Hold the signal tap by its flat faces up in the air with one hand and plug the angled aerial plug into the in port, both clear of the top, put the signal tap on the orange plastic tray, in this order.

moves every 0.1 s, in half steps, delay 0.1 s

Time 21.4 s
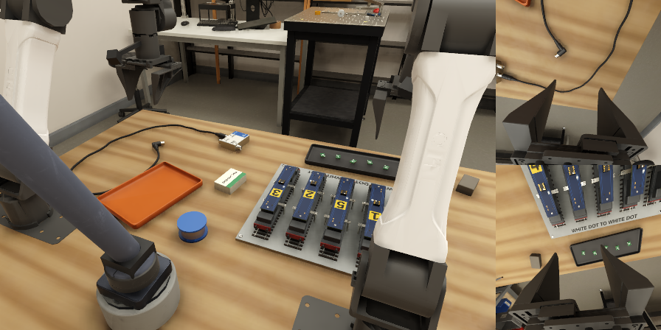C533 R570572379498600499408499539075 L435573436501600499408501539075

hold
L510502503500508500500
L524508506503522499500
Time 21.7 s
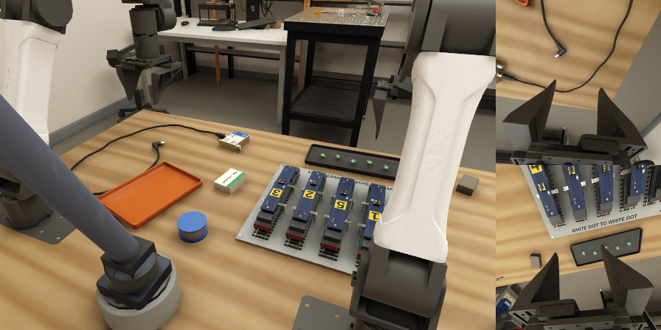C533 R570572379498600499408499539075 L435574436501600499408501539075

L541512509504536497500
L555514508504548497500
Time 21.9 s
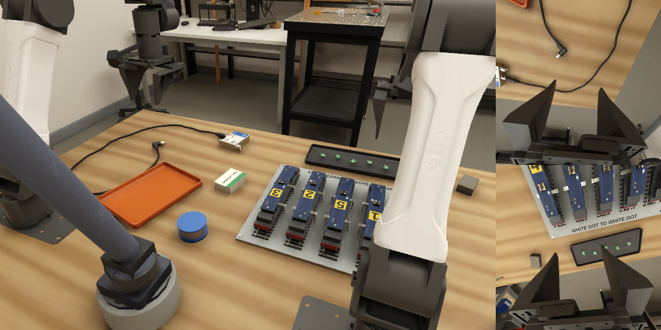C533 R570572379498600499408499539075 L437574437501600500412501547075

L566514509506558497500
L570514510506562497500
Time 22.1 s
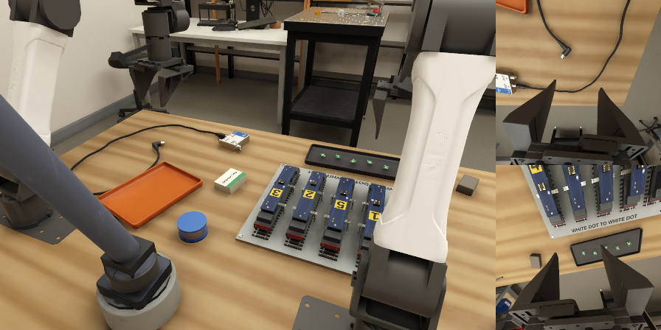C533 R570572379498600499408499539075 L441575437502600500418501557075

L573512509506564497500
L577512506506564497500
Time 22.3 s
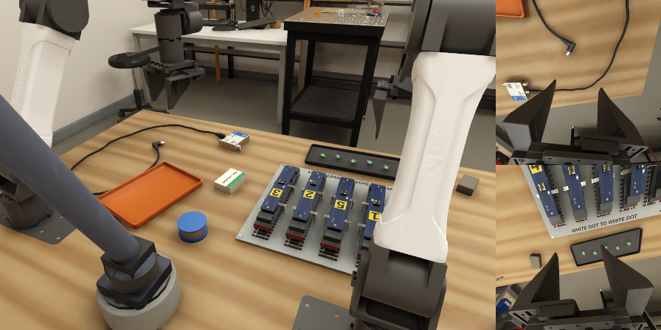C533 R570572379498600499408499539075 L449576437503600502435500576075

L580514501506564497500
L582514498506564497500
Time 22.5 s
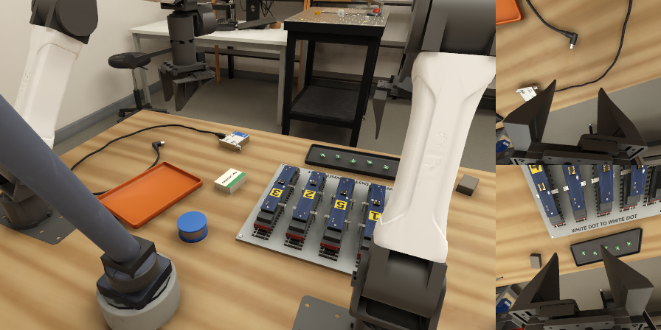C533 R570572379498600499408499539075 L456577437505600503453499588075

L584516494506564497500
L586518489506564497500
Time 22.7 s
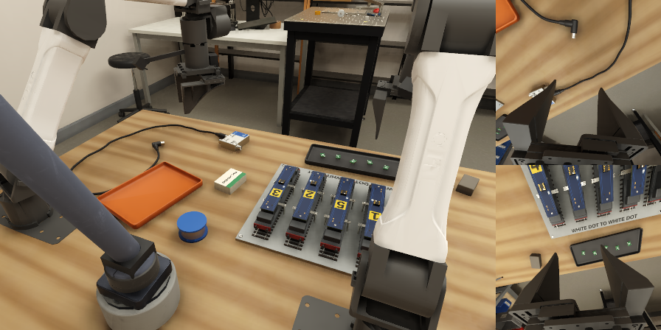C533 R570572379498600499408499539075 L463578436506600504473498596075

L591520485506564497500
L591520480505564498500
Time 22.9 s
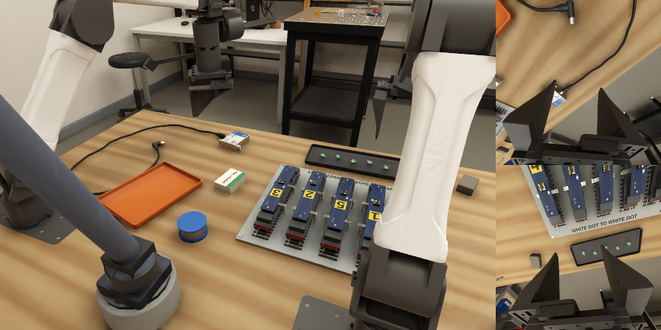C533 R570572379498600499408499539075 L471579435508600505494496600075

L589520476505562498500
L585524472503562499500
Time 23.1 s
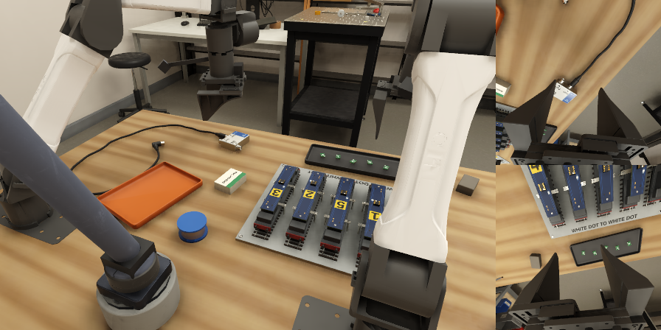C533 R570572379498600499408499539075 L479580433509599505515494599075

L573526468502556501500
L563526464500550504500
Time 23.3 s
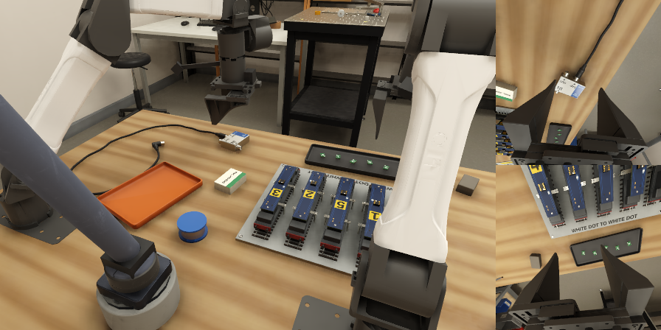C533 R570572379498600499408499539075 L485582430510599505529493595075

L550524468498538503500
L539520476498528503500
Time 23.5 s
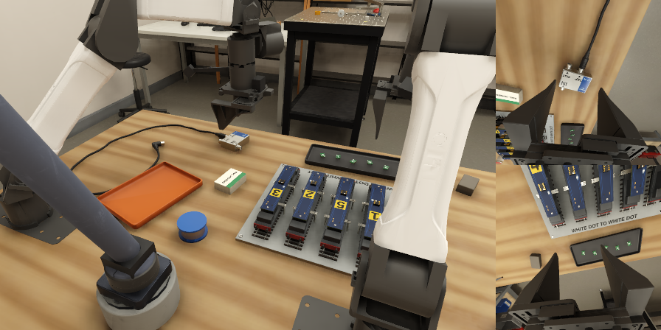C533 R570572379498600499408499539075 L492584426509600503548493587075

L524514481498518503500
L512510491499510502500
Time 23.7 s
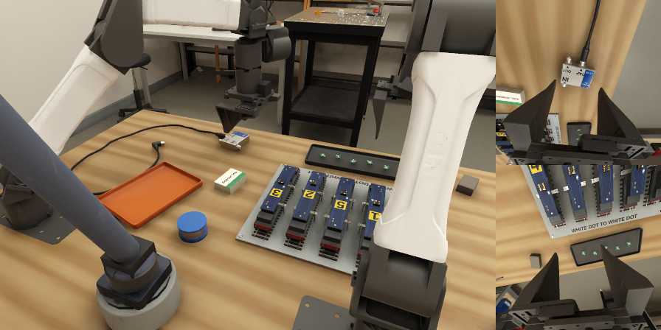C533 R570572379498600499408499539075 L495585424509600503555493583075

L506508494
hold
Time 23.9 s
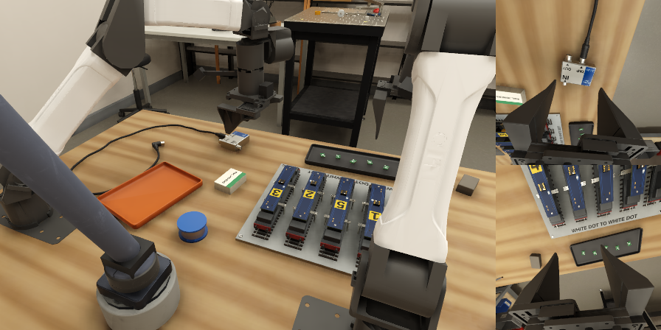C533 R570572379498600499408499539075 L496585424509600503556493582075

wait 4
L503528490495502504500
L503550486493500505500
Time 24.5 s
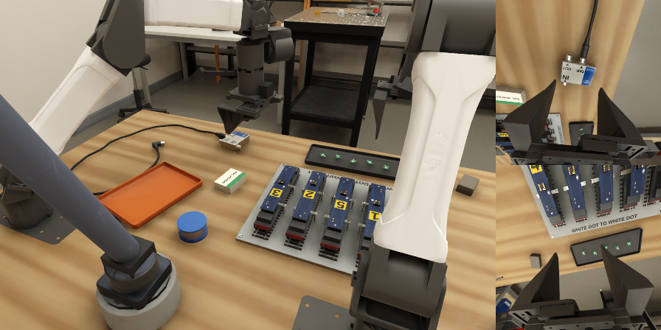C533 R570572379498600499408499539075 L496585424509600503556493582075

L503564486493500505500
L504566489494500506500
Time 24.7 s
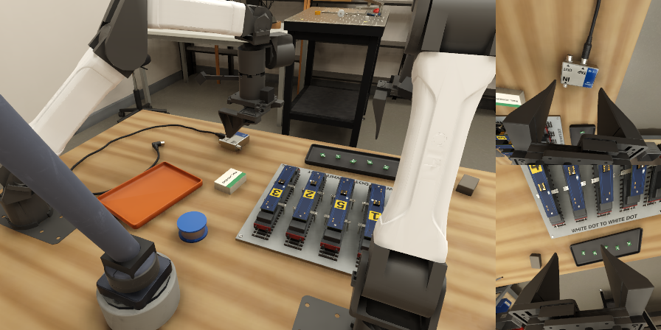C533 R570572379498600499408499539075 L496589423508600501556495582075

L503556490
L500546491495500504500
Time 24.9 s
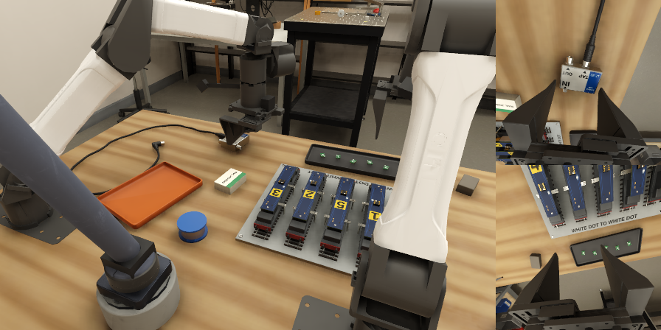C533 R570572379498600499408499539075 L497594423506600500557496582075

L498532492
hold
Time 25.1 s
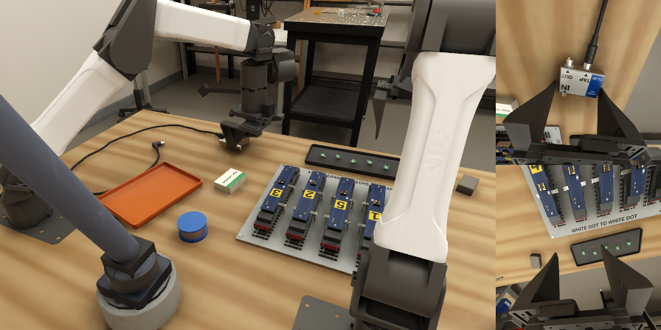C533 R570572379498600499408499539075 L497596422506600500557497582075

hold
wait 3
R500500500500500500465 L501520494496500503460
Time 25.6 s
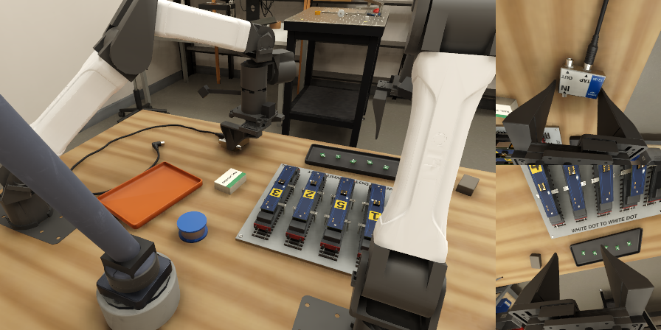C533 R570572379498600499408499539075 L497596422506600500557497582075

L501520494496500503460
L501518494497500501460
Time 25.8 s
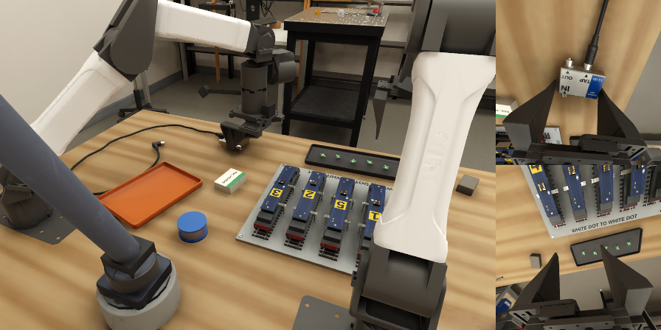C533 R570572379498600499408499539064 L497597422505600499557497582071

L501516494497500501490
R490502510502494505500 L503496495500504500490
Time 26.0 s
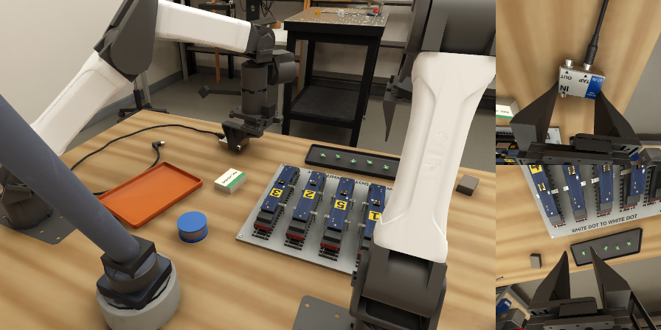C533 R570572379498600499408499539040 L497597422506600500557497582065

R469508526508484514500 L506458497506510497490
R446512543513472526500 L511426492514520492500
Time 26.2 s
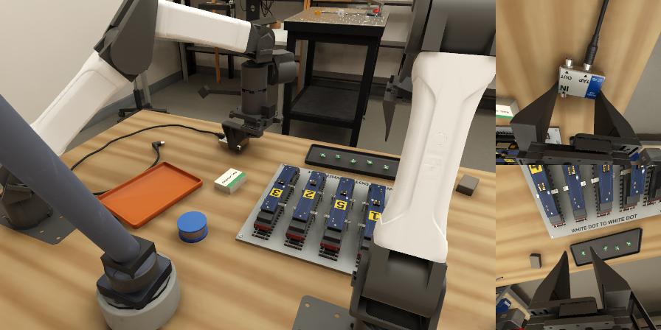C533 R570572379498600499408499539040 L497596422506600500557497582065

R425514552516464532500 L522404485522530485500
R410514555518460538500 L526404473529540482500
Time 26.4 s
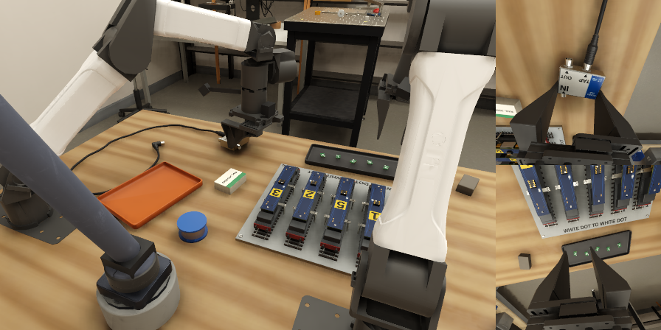C533 R565573382490599503405489531040 L497594421505600501561496579065

R402510553521458540500 L526424466531546481500
R401506550523458540500 L521448463532548484500
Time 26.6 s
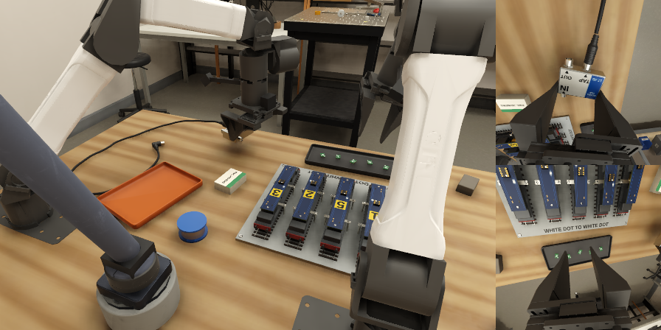C533 R556574387477597506404476517040 L499586418511599508570487570065

R400502547525456541500 L517462461534550485500
R401502546527458542500 L514468459536550486500
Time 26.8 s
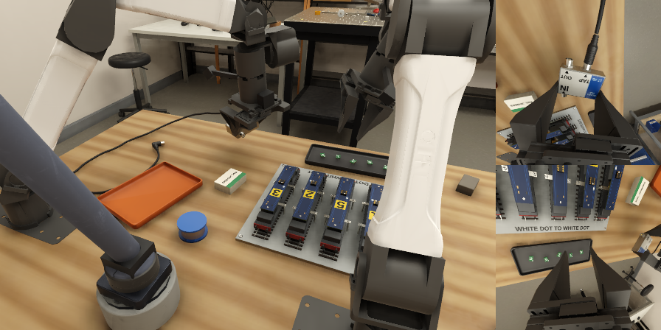C533 R547574391463592509407462502040 L501582414517597514580478556065

R400500540527460542500 L508466457537550484500
R398496535528460543500 L503464454538548482500
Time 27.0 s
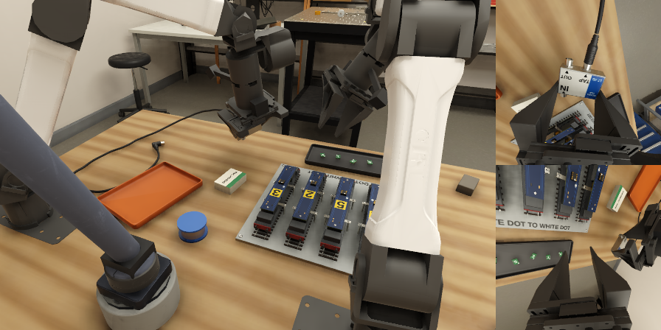C533 R537574395449585510414450486040 L502581410523595520587470540065

R400492531529462542500 L494466453536544481500
R409490527528466541500 L490470456535540483500
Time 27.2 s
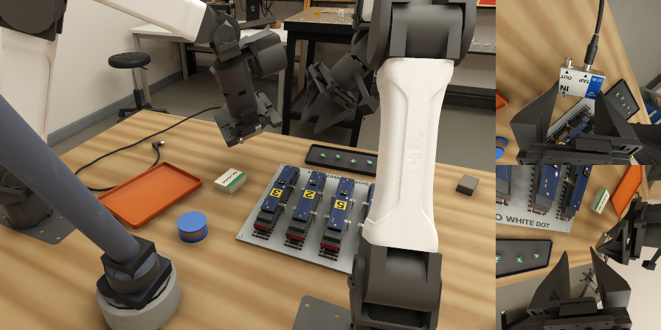C533 R530573397439578510422442475040 L502580406529593524590465526065

R419490521523472536500 L487476461532534484500
R431492516520478530500 L488478468527528485500
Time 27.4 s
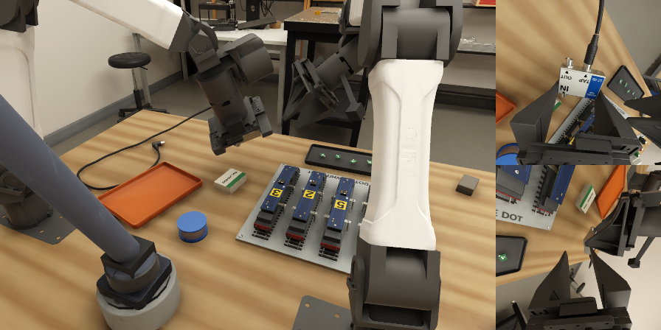C533 R518572399425565508438434457040 L501578399539587529591458505065

R443492512517482523500 L490478476523522488500
R460494510513486518500 L497476485518516489500
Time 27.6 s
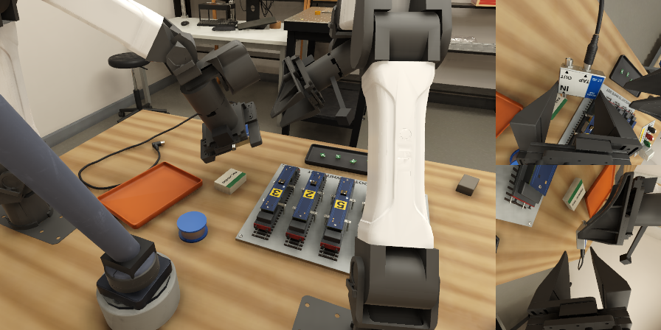C533 R513571400419559506447431451040 L500578396543585532590456495065

hold
hold
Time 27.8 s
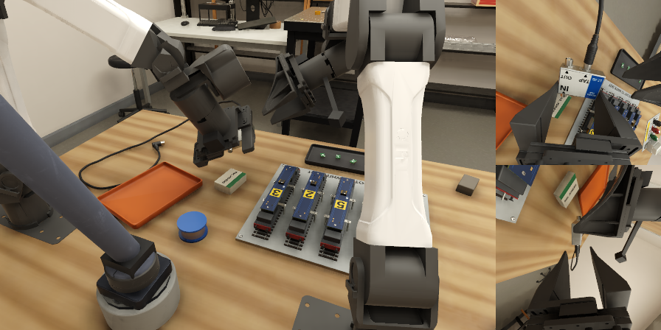C533 R508569401415553505454431445040 L498578394546582533589455487065

R494504503 L506478501
hold
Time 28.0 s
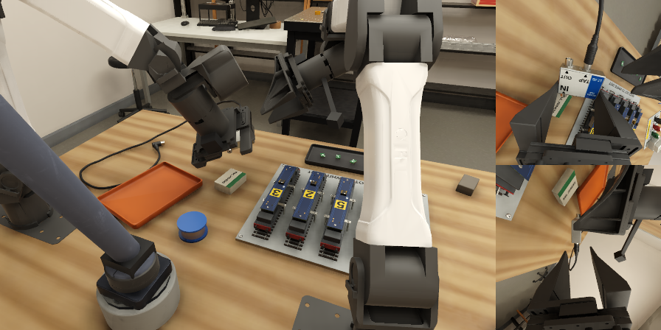C533 R507569401414550504457431443040 L498578393547582533588455485065

L507478504
hold
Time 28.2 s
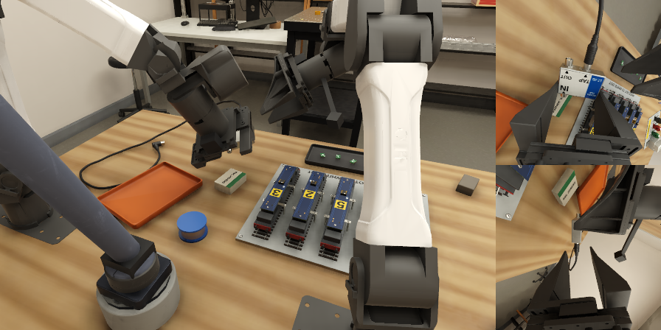C533 R507569401414550504457431442040 L498578393547582533588455484065

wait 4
R486510501488500500500
R474518497474502501500
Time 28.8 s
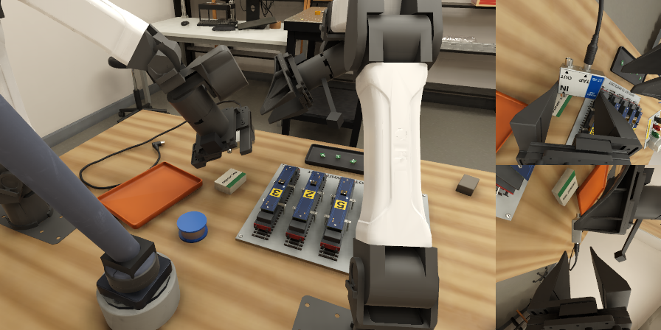C533 R507569401414550504457431442040 L498578393547582533588455484065

R455532495461502501500
R439538494456502501500
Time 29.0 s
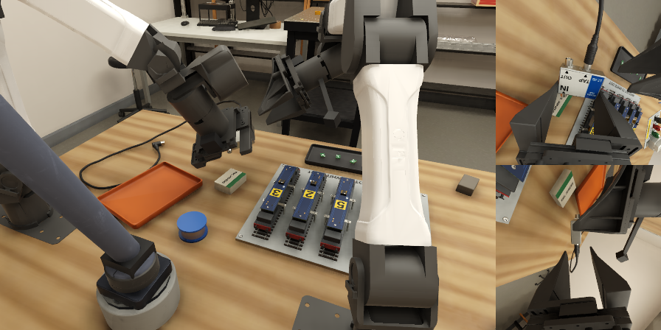C533 R506570401414550502456428446040 L498578393547582533588455484065

R429536492
R427528491489502503500
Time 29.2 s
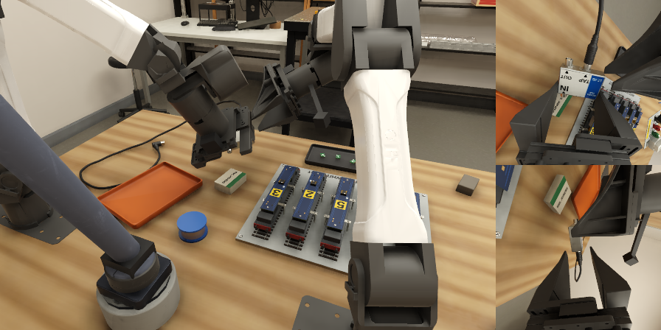C533 R500574401414550495456420459040 L498578393547582533588455484065

R440524489
R459514486
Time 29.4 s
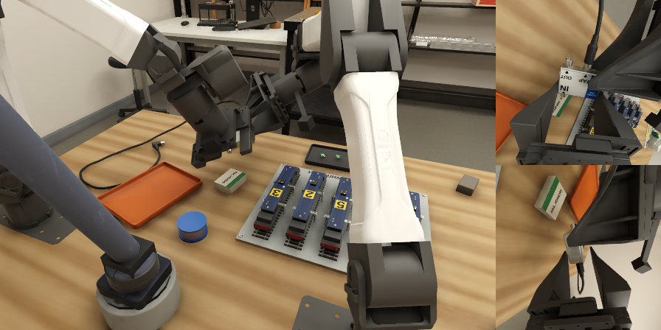C533 R493577400413550493456418463040 L498578393547582533588455484065

R477496492
hold
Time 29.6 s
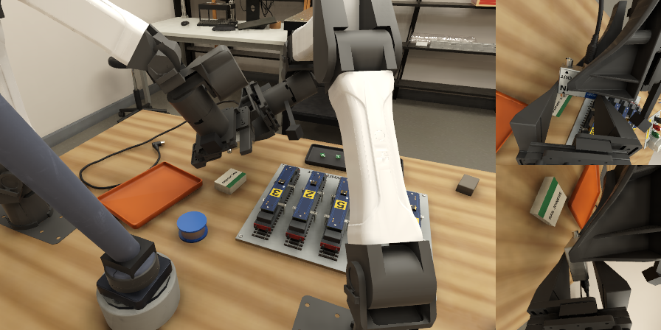C533 R489581399413549492456417465040 L498578393547582533588455484065

R492482498
hold
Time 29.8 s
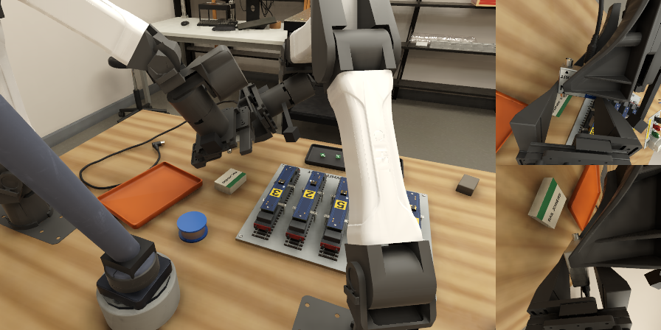C533 R488581399413549492456417465040 L498578393547582533588455484065

R494484499
hold
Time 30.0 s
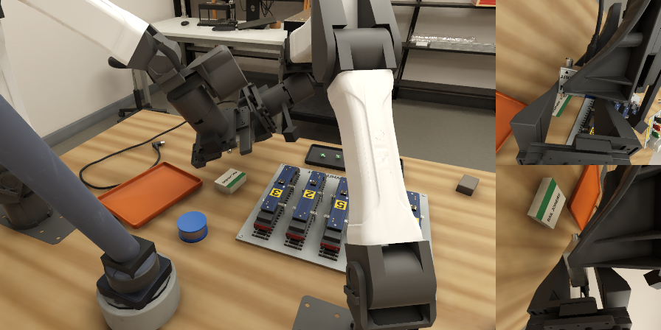C533 R488581399413549493456417464040 L498578393547582533588455484065

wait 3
R496484500504498500460
hold
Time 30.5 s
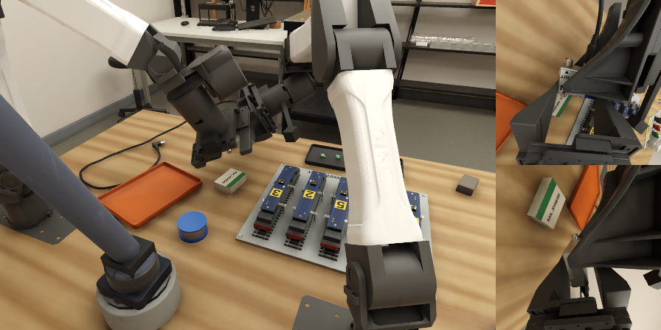C533 R488581399413549493456417465040 L498578393547582533588455484065

hold
hold
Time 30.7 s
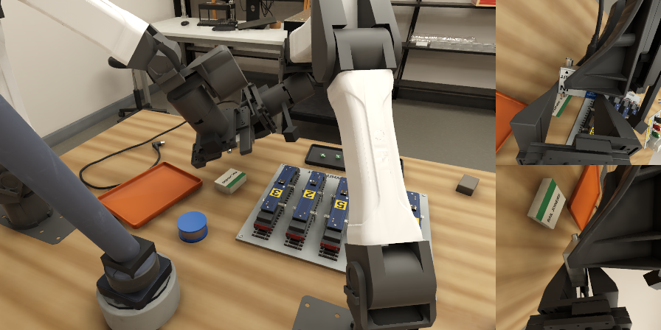C533 R488581398413549492456417464020 L498578393547582533588455484065

L507478504507500492511
R495484502
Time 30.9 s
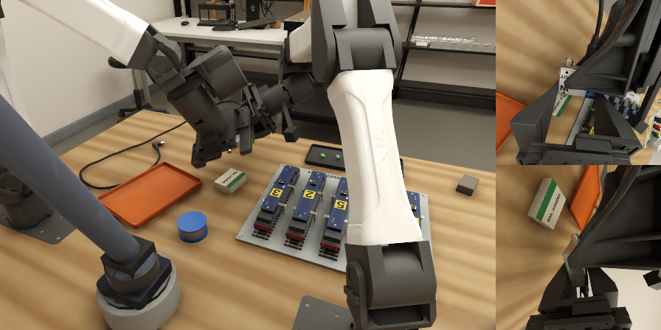C533 R488581398413549492456417464020 L498578393547582533588455484065

hold
R495484502503500502500
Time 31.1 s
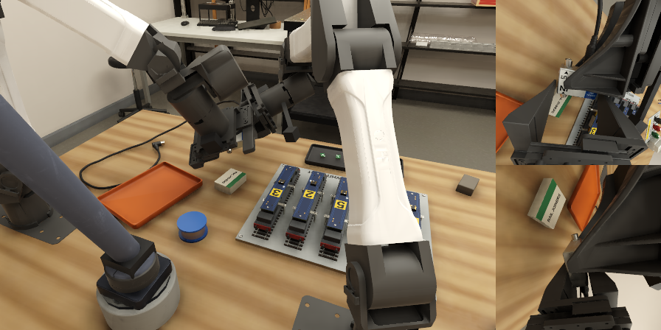C533 R488581398413549492456418464020 L498577393547581534588455484075

L501472498504500493500
L492456489500500496500
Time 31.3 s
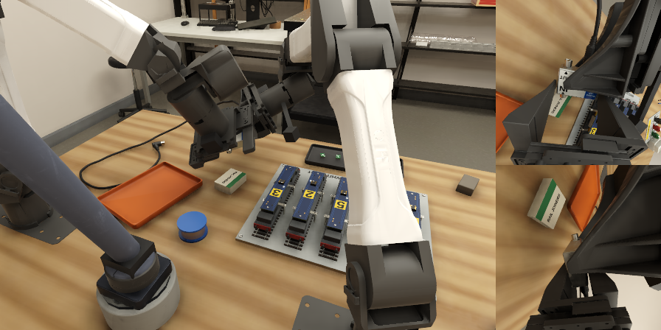C533 R488581399413549492456418464020 L498577393548581534588455484075

L473448492496490495500
L451444505491474492500
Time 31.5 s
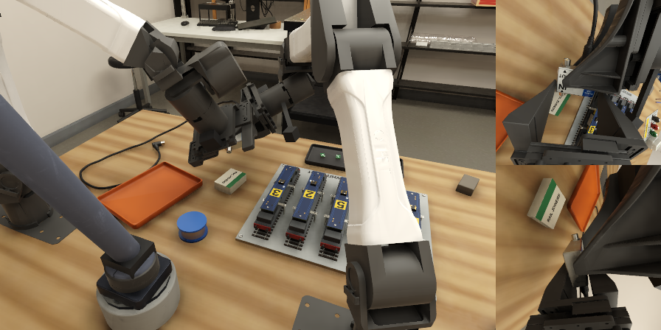C533 R488581399413549492456418464020 L497575392548581533588454484075

L445452520486458488500
L449468526481448485500
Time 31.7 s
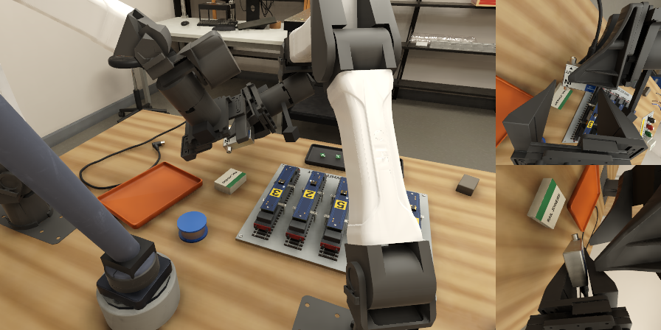C533 R488581399413549492456418464020 L492571392546582534588453492075

L453484535482442483500
L454492536482440483500
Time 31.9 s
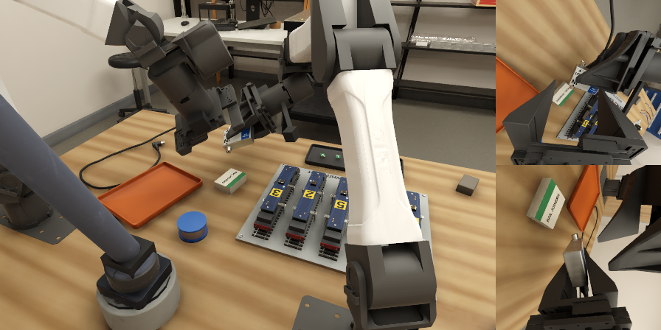C533 R488581399413549492456417464020 L487569394544582536586450510075

L456494533483440481500
L457496531483440481500
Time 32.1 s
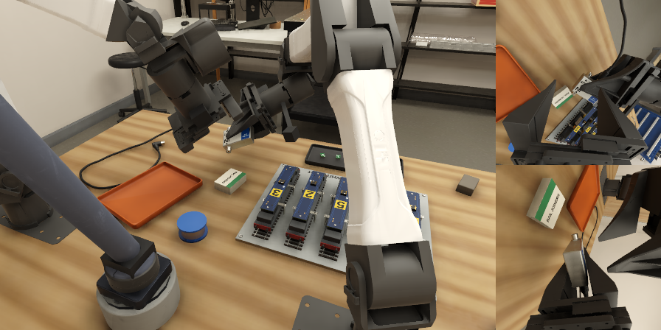C533 R488581399413549492456417464020 L483570397540583539580448529075

L457498528485442482500
L458498527486440481500
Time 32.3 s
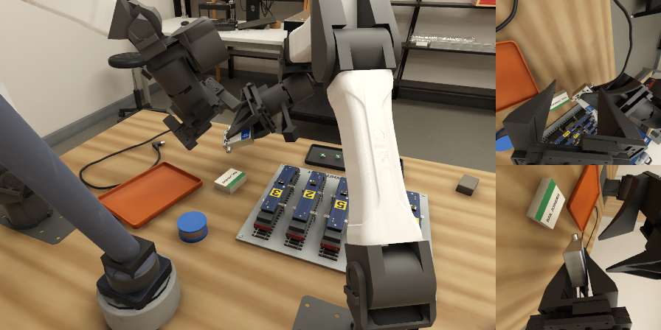C533 R488581399413549492456417464020 L480571399538583540572446543075

L460500523486440481500
L461500520486440481500
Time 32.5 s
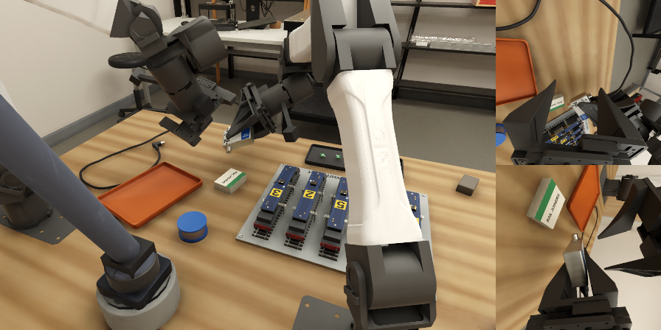C533 R488581399413549492456417464020 L474572402533584543556446563075

L462502518487440482500
L463506516489440482500
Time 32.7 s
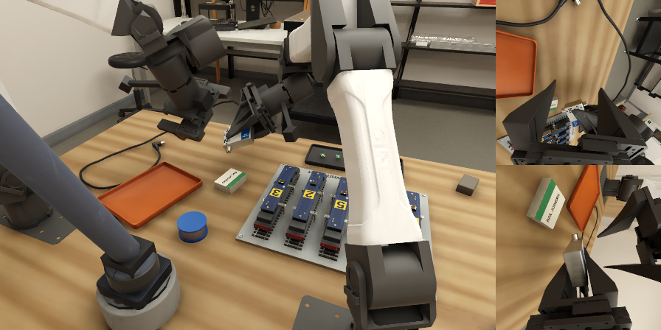C533 R488581399413549492456417464020 L471573404529585544538447576075

L463512513488440484500
L460518510490440485500
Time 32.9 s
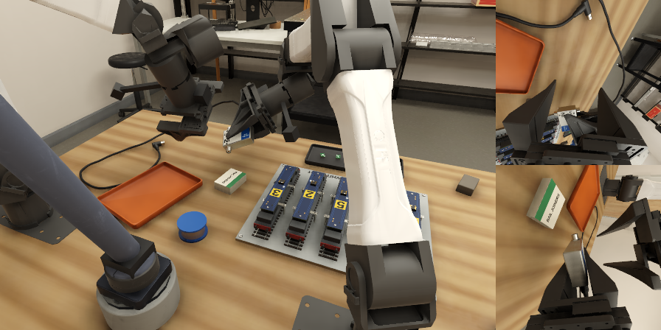C533 R488581399413549492456417464020 L467574405526585546519449584075

L461520508491440488460
L461524508491438488460
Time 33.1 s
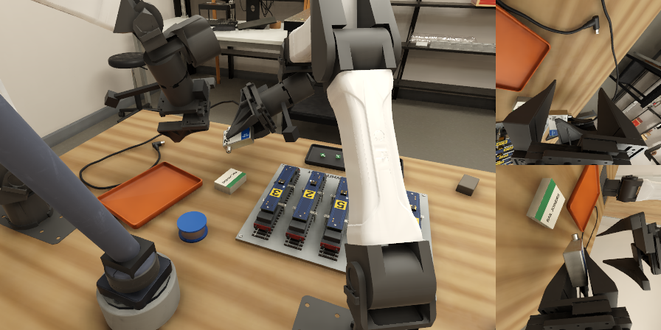C533 R488581399413549492456417464020 L464576406522585547499452588075

L459524507491438488461
L464520507493438484500
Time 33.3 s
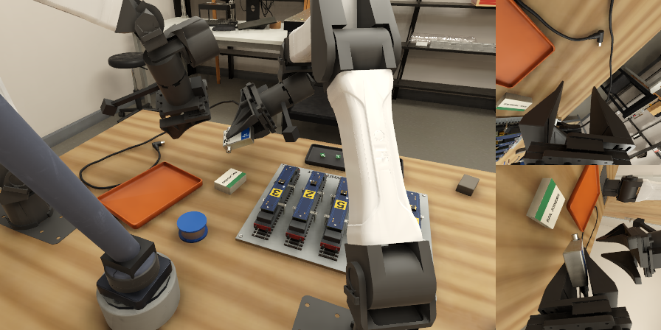C533 R488581399413549492456417464020 L461577406517586548479455587040

L468520505493440484500
L468522505494438485500
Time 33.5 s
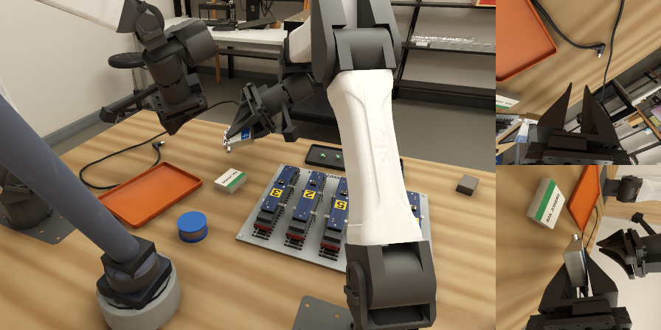C533 R488581399413549492456417464020 L458578407513586549459460582023

L468522505494438485500
L469522506496438486500
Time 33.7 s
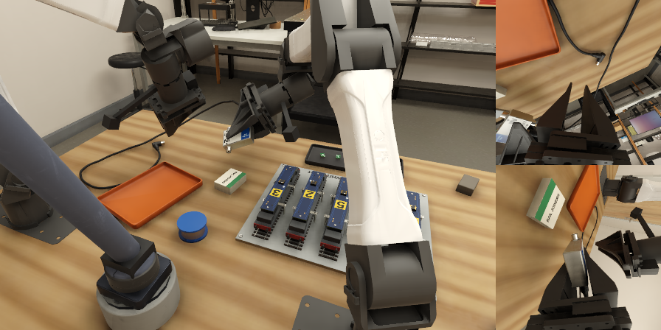C533 R488581399413549492456417464020 L456580408510586550441465572023

L469520506496440486500
L471520507497440485500
